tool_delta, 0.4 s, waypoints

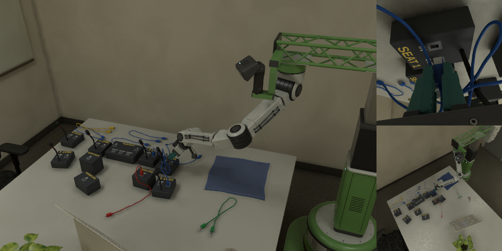R -130 1213 1687, -57 78 25, -40 0 -91, 14. Base. Camera 1314, -2 51 86, 100 3 0

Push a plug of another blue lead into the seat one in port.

R507497507500499500486 B500500500
